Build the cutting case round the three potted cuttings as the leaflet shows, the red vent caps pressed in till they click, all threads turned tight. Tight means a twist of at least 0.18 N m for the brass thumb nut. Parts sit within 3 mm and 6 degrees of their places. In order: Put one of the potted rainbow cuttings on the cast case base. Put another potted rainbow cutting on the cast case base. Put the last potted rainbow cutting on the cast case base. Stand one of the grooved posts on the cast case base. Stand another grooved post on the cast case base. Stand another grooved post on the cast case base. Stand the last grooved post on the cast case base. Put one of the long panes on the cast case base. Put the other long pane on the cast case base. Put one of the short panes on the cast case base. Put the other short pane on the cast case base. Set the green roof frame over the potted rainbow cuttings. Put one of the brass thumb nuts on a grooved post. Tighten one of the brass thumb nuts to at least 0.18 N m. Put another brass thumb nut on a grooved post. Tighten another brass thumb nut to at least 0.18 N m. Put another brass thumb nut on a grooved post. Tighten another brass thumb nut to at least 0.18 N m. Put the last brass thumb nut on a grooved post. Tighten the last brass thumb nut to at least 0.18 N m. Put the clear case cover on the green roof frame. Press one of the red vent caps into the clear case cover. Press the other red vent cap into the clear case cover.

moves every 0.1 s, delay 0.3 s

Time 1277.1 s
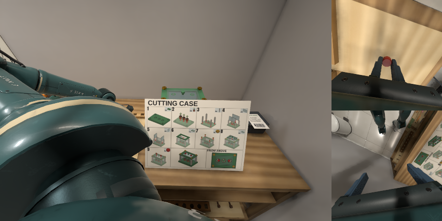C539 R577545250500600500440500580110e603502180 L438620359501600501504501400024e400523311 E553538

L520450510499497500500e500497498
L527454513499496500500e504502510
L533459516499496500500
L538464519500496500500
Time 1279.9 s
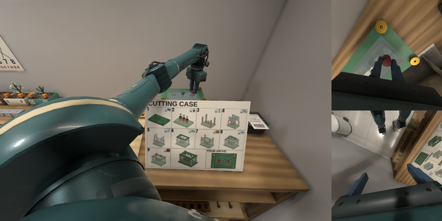C539 R577545250500600500440500580110e603502180 L538592410500600500548500412024e491548352 E553538

hold
hold
hold
hold
L499500500
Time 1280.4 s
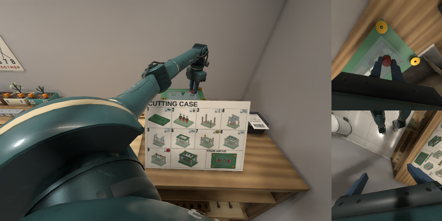C539 R577545250500600500440500580110e603502180 L538592410500600500547500412024e491548352 E553538

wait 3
Re499504500 L499503499
L498506499
L498507499
L500505499500500499500
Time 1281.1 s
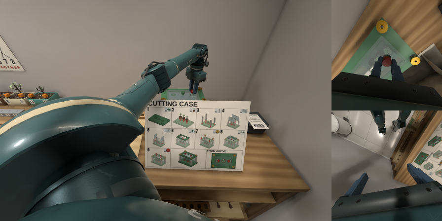C539 R577545250500600500440500580110e603503180 L537592410500600500548500412024e490548352 E553538

L501506499
L501505500
hold
hold
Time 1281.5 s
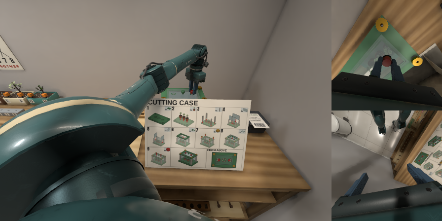C539 R577544250500600500440500580110e603502180 L537594409501600500548500412024e488549352 E553538

hold
L500503500
L500506500
L500508500
